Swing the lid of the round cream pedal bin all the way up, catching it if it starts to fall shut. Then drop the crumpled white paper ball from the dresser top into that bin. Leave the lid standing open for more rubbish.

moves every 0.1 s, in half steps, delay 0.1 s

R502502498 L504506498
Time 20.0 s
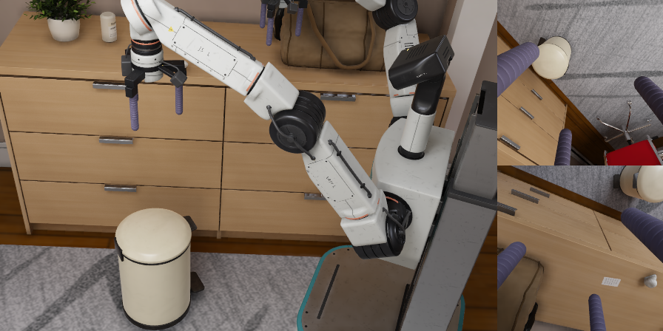C539 R532706673500600500463500407116e621684683 L453695542500600500463500407116e536682521

L504518506498504500500
L501536518496510502500
L499556530492516504500
L496572540488520503500
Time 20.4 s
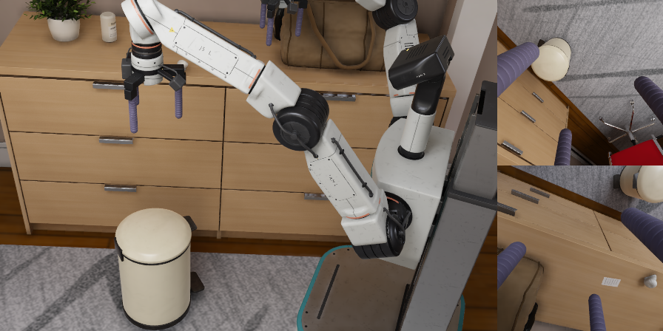C539 R531706672500600500463500407116e621684682 L452700545499600497458497409116e538680522

L494582548486524503500
L494588552484526505500
L496590552484528505500
L500588552486528503500
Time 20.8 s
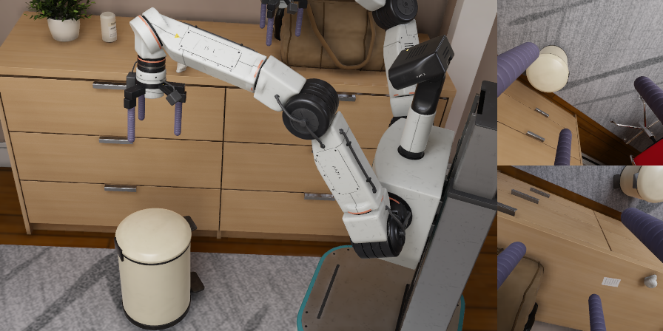C539 R531706673500600500463500407116e621684682 L451718556495599486442486420116e543678529

L500588552486526503500
L502588552486526505500
L504588552486526505500
L506586550486526503500
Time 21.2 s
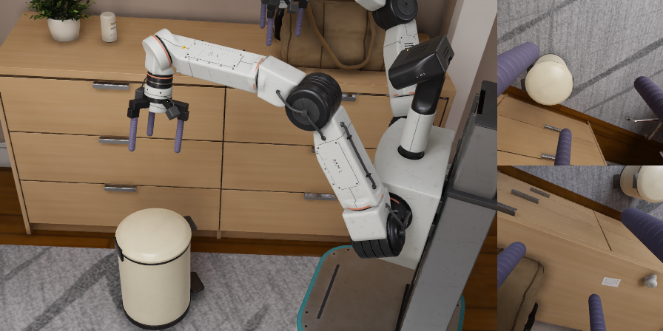C539 R532706673500600500463500407116e621684682 L450738568489596476427476436116e545679538

L508588550486528503500
L508590550486528505500
L510588550486526505500
L514588551486526503500e493524534
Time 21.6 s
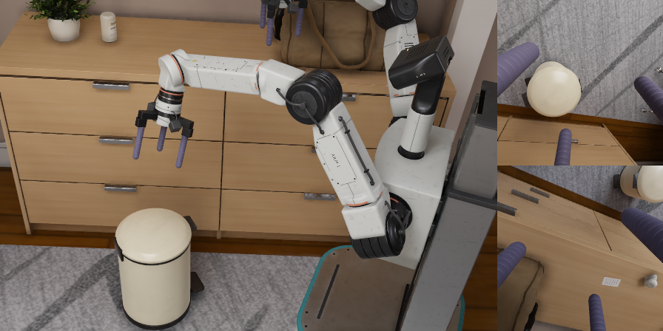C539 R532706673500600500463500407116e621684682 L452758580480593468417467456116e547682548

L516590551486526503500e481524523
L514588549486526503500e477526519
L516588549486528503500e473530519
L518588549486528505500e475536521
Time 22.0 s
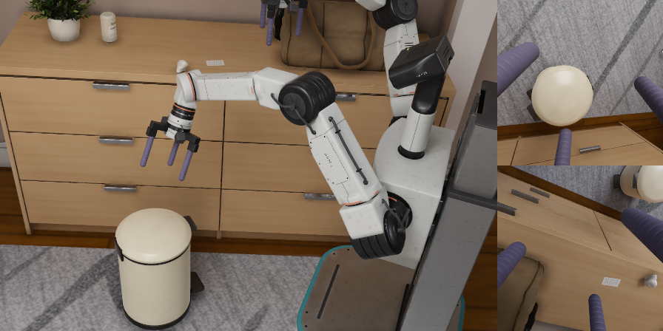C539 R532706673500600500463500407116e621684683 L455777591471588462410461478116e544687555

L520588547486526505500e471540521
L522588547486526503500e465544521
L522588547486528503500e465550522
L524590547486528503500e463556520
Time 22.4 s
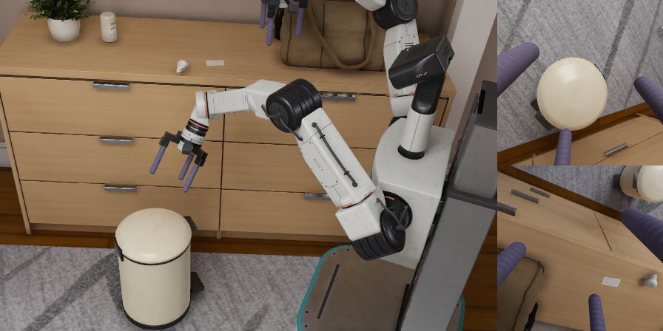C539 R532706673500600500463500407116e621684682 L459797602461582459409458502116e537696559

L524588545486526503500e457564518
L524588545486526503500e463568522
L526590545486528503500e469574525
L526590543486528505500e467584521
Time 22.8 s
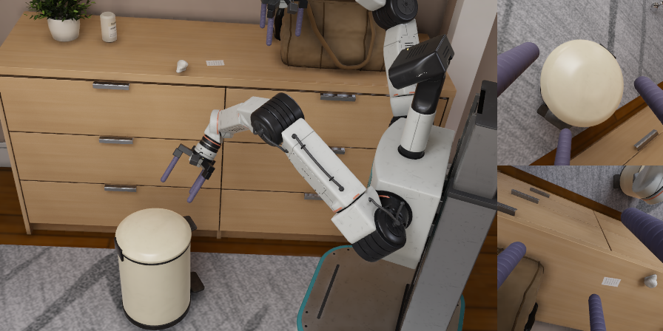C539 R532706673500600500463500407116e621684683 L464817613450576459413457526116e529710565

L526590541486528505500e467592519
L524594539486528503500e477592521
L521592533488526503500e477598515
L517590527488526503500e483596513
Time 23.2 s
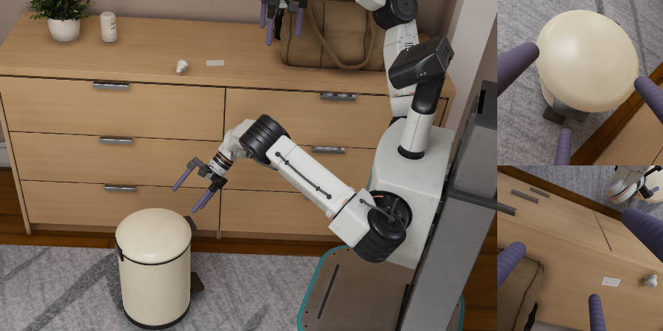C539 R532706673500600500463500407116e621684682 L470837623440570462422460548116e523730570

L505578518488522503500e492582510
L498558508492518504500e490562500
L494536498496510502500e488540491
L496514496
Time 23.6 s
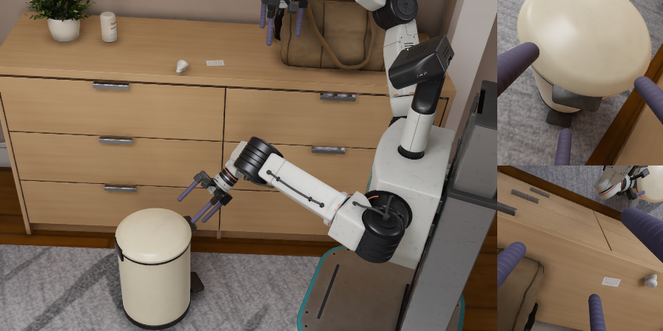C539 R532706673500600500463500407116e621684682 L471852626433566465431463562116e520749572

hold
hold
hold
hold
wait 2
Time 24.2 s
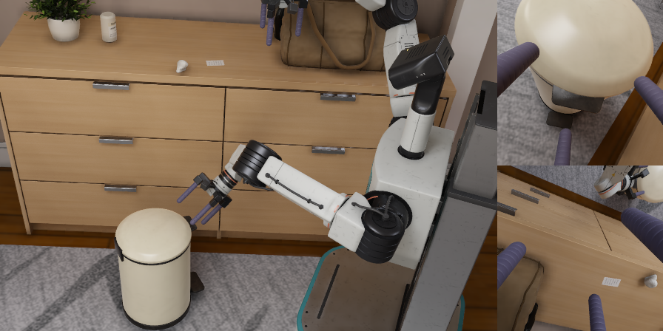C539 R532706673500600500463500407116e621684682 L470853626433566466431463562116e519751571

L500502496
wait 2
L500500500
L498502500
L486514495
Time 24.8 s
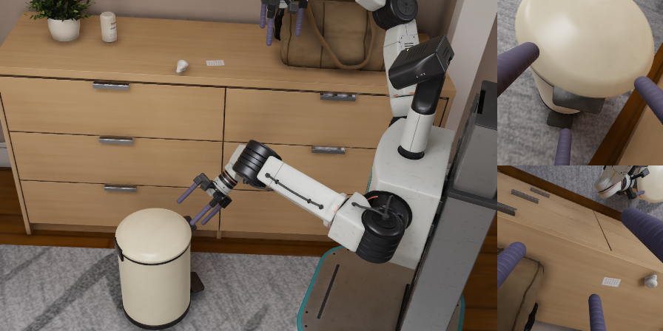C539 R532706673500600500463500407116e621684682 L470853625433566466431463562116e519751571

L472524491
L469522487
L471516487
R502500498 L473508487502500502500
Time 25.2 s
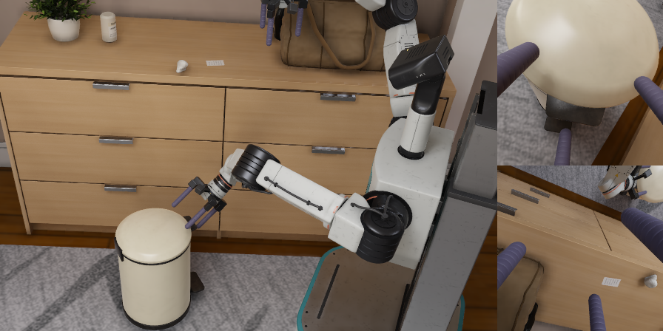C539 R532706673500600500463500407116e621684682 L465857624433566465431463562116e519754570

L478502489
L488490493e491496488
L498478498
L500468498
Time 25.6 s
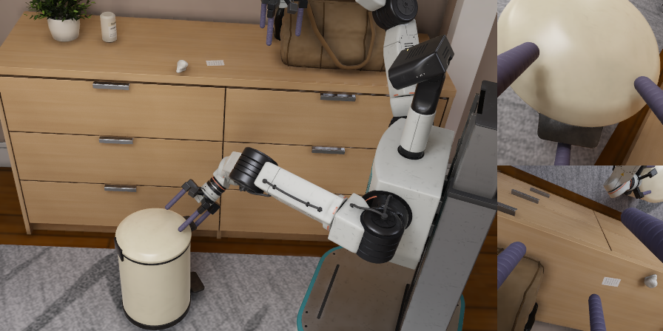C539 R532706673500600500463500407116e621684682 L461857622433566466431462562116e517755568

L500460500
L498448498
L496436498e495454486
L490420494e491448478
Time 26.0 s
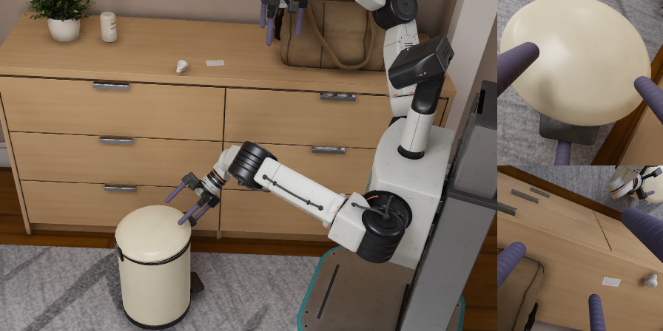C539 R532706673500600500463500407116e621684682 L460848622433566466432462562116e516747566

R498500498 L482408489e491440470
R482500505502496502500 L473404485e493438468
R459502514504490504500 L465404480502498498500e492442462
R435502523506486506500 L455410476502498494500e488452453
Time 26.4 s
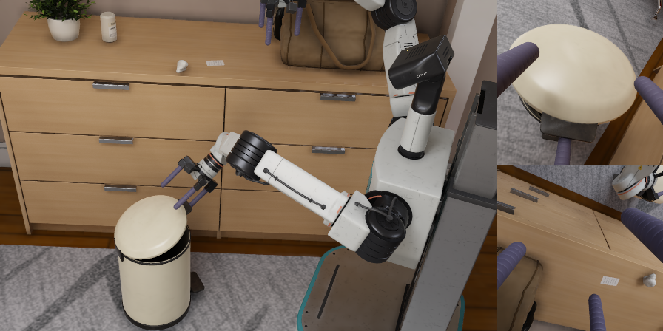C539 R530706673500600500464500407116e619685682 L457829620433566466432462562116e514735560

R417504528508482508500 L449416474504500494500e486460449
R409508530508480510500 L439424467504500492500e486468447
R407510532510480510500 L433430465504500490500e484480449
R406512534510480510500 L426442461504498490500e484494453
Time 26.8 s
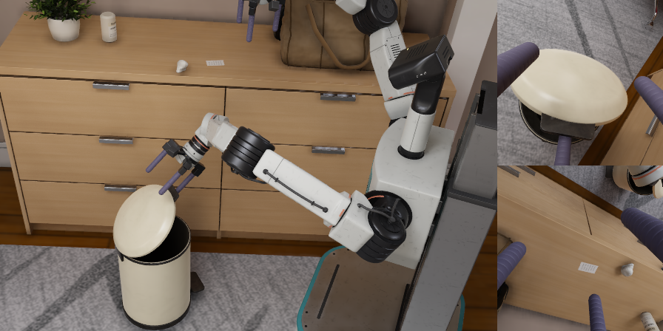C539 R512707680494600504477503403116e604689681 L446810614436570468430464561116e511725549

R407518532510480510464 L420452456506498490500e484504459
R408526534509480512500 L416462454506500490500e484512463
R409530532509480512500 L416468454506500490500e483522473
R413538532510480510500 L414480454504500492500
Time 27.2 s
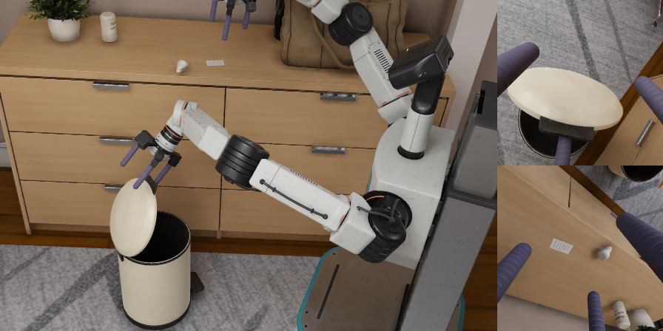C539 R491711688486599509492507401092e586697677 L428798605443577471426468559116e508725539

R415548528510480510500 L416490454504500494500
R423558527509480512500 L426500459
R431566525509480512500 L437506465502500500500
R445572520510480510500 L451510474
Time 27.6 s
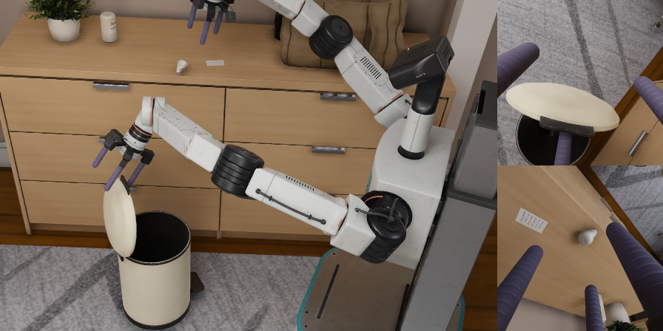C539 R473721694478597511506513401080e573706671 L411792596449582474424471558116e505730537

R457572512508482510500 L459506478498500502500
R476556509506486510500e506530536 L469498483
R490538504504490506500 L475496485
R498520500502496504500 L484500489
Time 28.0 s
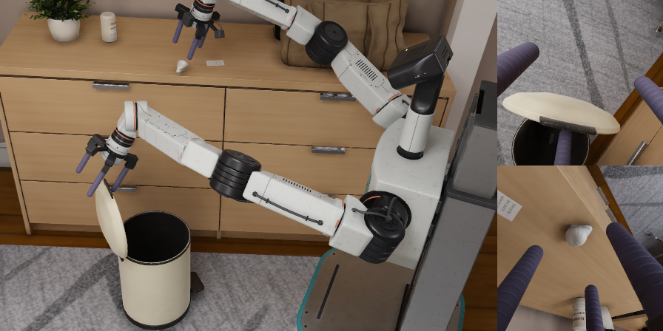C539 R462736698470595513518519403080e573713677 L401794591450582474424472558116e505735540

hold
hold
hold
hold
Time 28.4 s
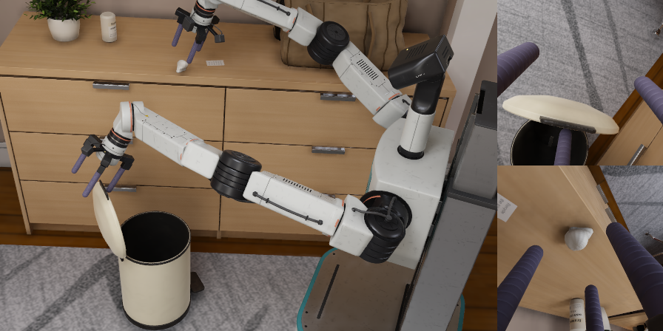C539 R462738698468594513519520404080e574714680 L399793590449582474424472558116e505737541

hold
R502502496
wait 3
R498520502 L518486501
R492540506 L536472502e497472472
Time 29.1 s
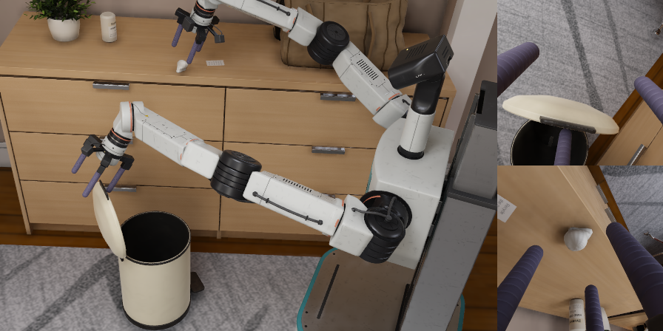C539 R462738698468594513519520404080e574714680 L399793590449582474424472558116e505737541

R490544508 L550466496
R490538506 L560472491
R490536504 L567474485e512438454
R492532502 L573480479e516436453
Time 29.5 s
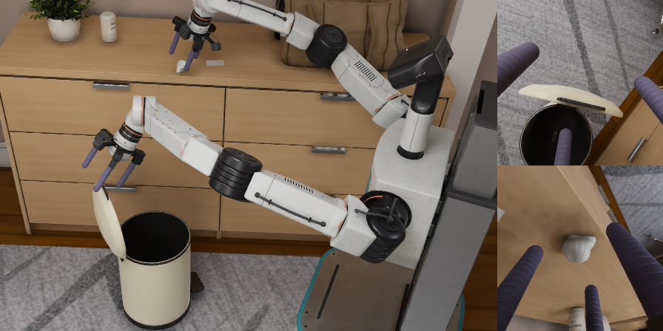C539 R459747700469594513520520404080e573718682 L409787589448581474424471558116e505727531

R494526502502500500460 L577484475
R496518500502500500460 L583488470
R500508500500500500460 L592490464
L600490462e523458439
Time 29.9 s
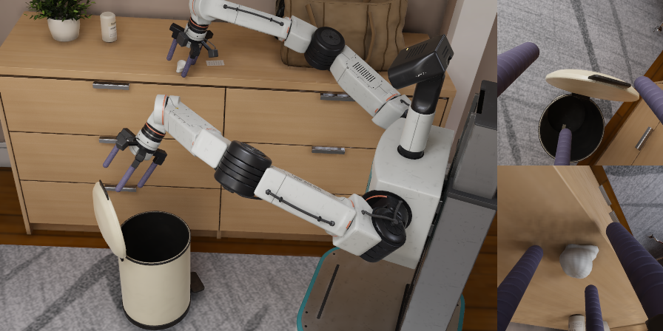C539 R457753700469594514520520404080e572720682 L425783584448581474425470559116e509713518

R504498498500500502460 L600492460e525464441
R502500498500500502479 L598496458e528464447
R502500498500500500500 L598498458e528464451
R502502498 L598500458e530466453
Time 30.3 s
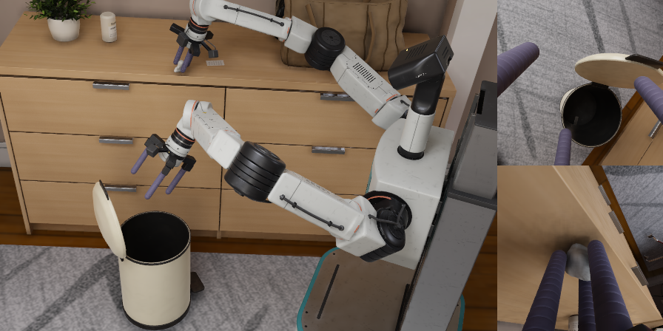C539 R457753700468594513519520404020e572720682 L447781576448581474425470559116e515703504

L598500458e532470455
R502492498 L594502458e532474459
R502472496 L590502460e532474463
R502456492 L576502465e525480471
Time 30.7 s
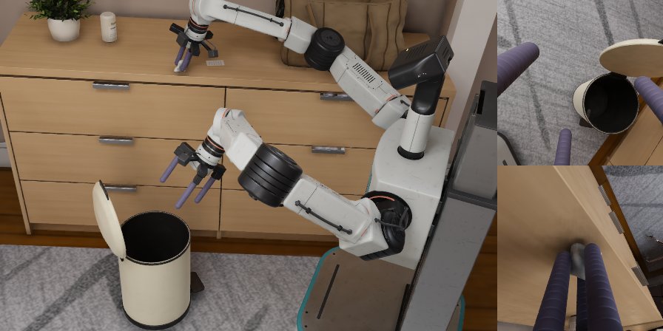C539 R457752700469594513520520404019e572720681 L468781567448581474425470559116e522697493

R501448486 L553504474e519486481
R499454484 L531504485
R499466484 L512502495
R500482490
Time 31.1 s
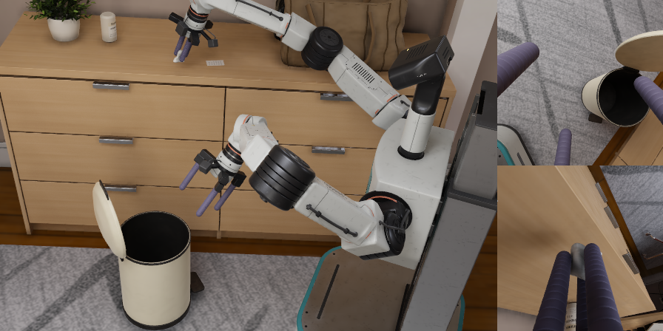C539 R457742698468594513520520404019e569716675 L480781562448582474424471558116e527693488

hold
hold
R504502498
hold
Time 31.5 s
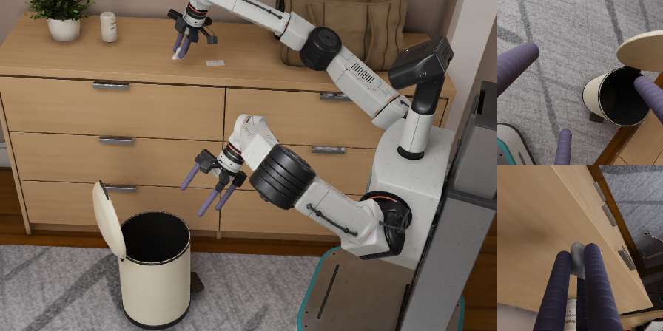C539 R456739697469594513520520404019e567715672 L481781562449582474424471558116e527693488

hold
hold
R506502500 L504502500
hold
R504500500
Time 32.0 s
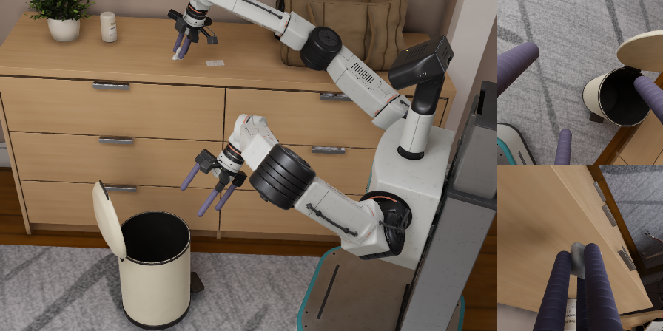C539 R457739697469594513520520404019e568715673 L481781562449582474424471558116e527693488

hold
hold
R503502474500502500500
R504502446498506500500
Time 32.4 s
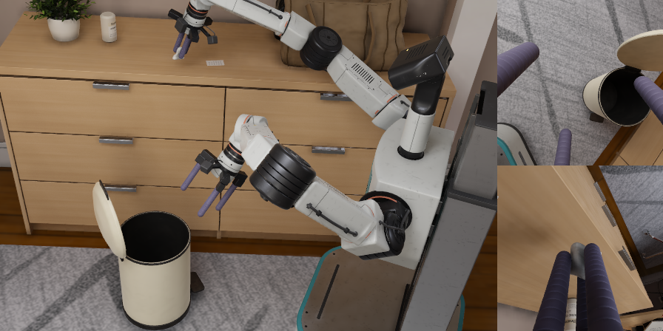C539 R457739697468594513520520404019e568715673 L481781562449582474424471558116e527693489

R503506420496508502500e504494504
R502512404494510502500e500496500
R501524396494512500500e496496490
R499532396494512500500e495496486
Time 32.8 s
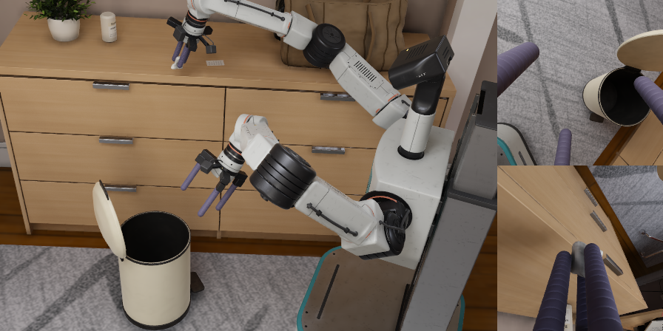C539 R457741681469594513514518403019e570713675 L481781562449582474424471558116e527693488

R498542398492512500500e491498484
R500550404492512500500e489502485
R500560410492510502500e486506489
R498568414492510502500e483512487
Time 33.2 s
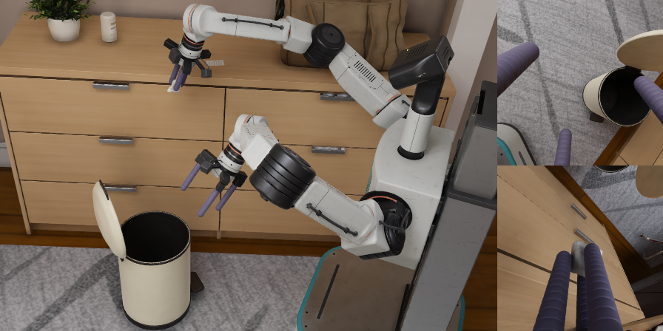C539 R456749658470595511504513401019e569712672 L481781562449582474424471558116e527693489

R497576422492512500500e479518485
R497582428494512500500e477522485
R495586434494512502500e477524485
R495590440492512502500e477528485
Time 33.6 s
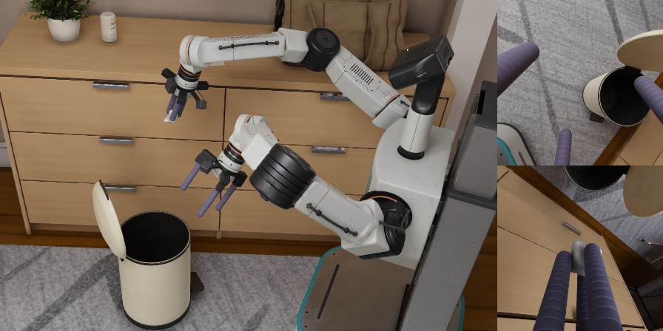C539 R455766640470595509495508400019e566716670 L481781562449582474424471558116e527693489

R494592446492510502500e475530485
R494596452494510502500e475536487
R494598458494512502500e473540485
R494602460492512500500e475542483
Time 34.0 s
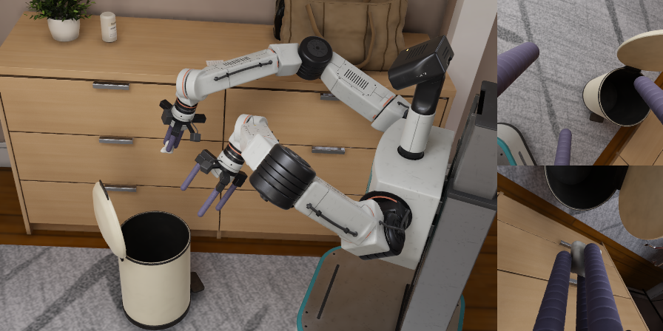C539 R454786628470595507486503401019e561722667 L481781562449582474424471558116e527693489

R491602466492512502500e475544483
R491602470494512502500e477548483
R491604476494510502500e475552481
R491604478494510502500e479554481
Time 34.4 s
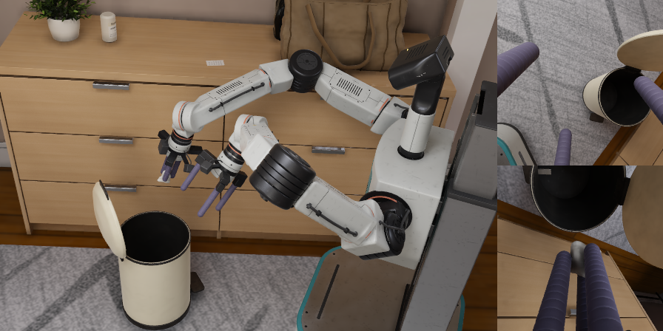C539 R452809620471596505476498403019e555732663 L481781562449582474424471558116e527693489

R491604482494512502500e479558479
R489606485494512502500e481562477
R489606487494512502500e481564473
R488606489494512502500e485564471
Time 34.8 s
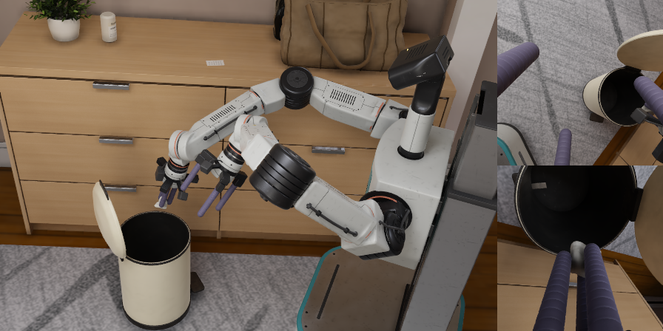C539 R449833616471596504468494405019e550745658 L481781562449582474424471558116e527693489

R488602493494510504500e489566474 Le500500500
R488594497494508504500e489566474
R490572500e493554476
R494548502
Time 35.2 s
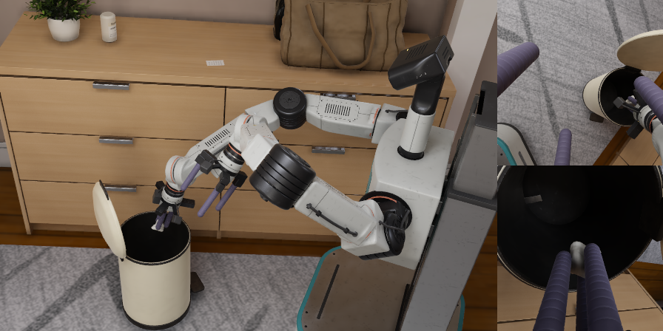C539 R446856614471596501460489409019e547760652 L481781562449582474424471558116e527693489

R498524502
hold
hold
hold
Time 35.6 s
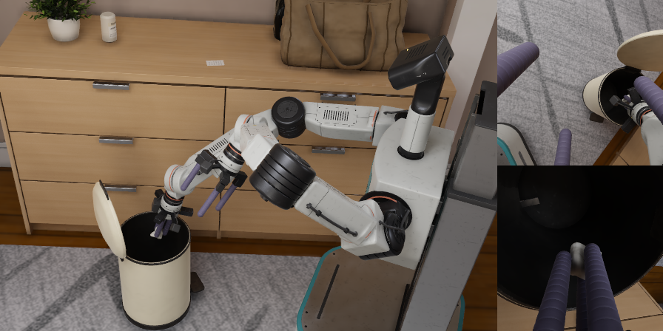C539 R445862614470596501460489409019e547765650 L481781562449582474424471558116e527693489

hold
hold
R500500502
R498498502
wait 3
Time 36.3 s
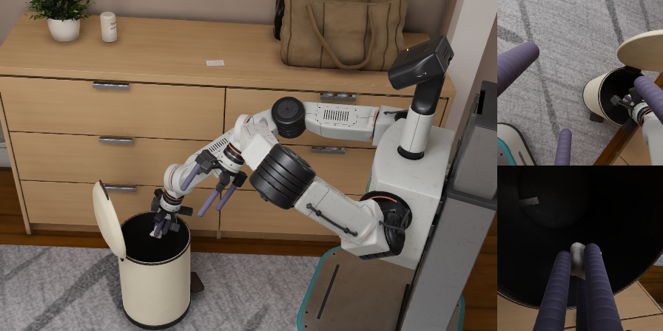C539 R445862614470595501460489409019e547765650 L481781562449582474424471558116e527693489

R502502500500500500540
R502502500500500500540
R502500500500500500540
R502500500500500500539
hold
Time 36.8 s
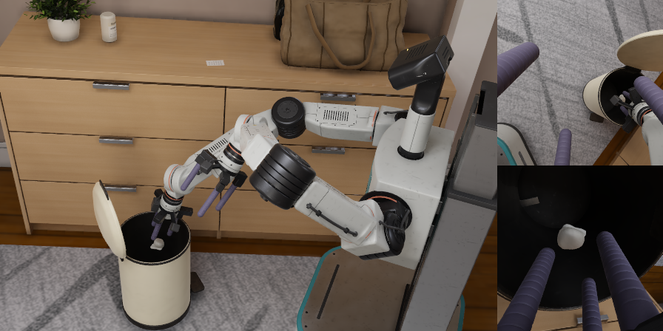C539 R445862614471596501460489409061e547765649 L481781562449582474424471558116e527693489

hold
R504488500
R510470500
R514446503
